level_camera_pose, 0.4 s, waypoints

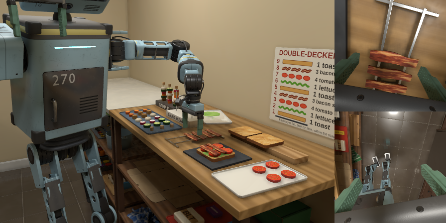R -328 -11 783, 0 100 0, -68 0 -73, 110. L 109 400 1224, 0 100 0, -46 0 89, 110. Base. Camera 457, 0 25 97, 100 0 0
R418497446500600500432500427110 L527600556500600500454500589110 B500500500

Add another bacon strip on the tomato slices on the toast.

L527601558500600500455500589110
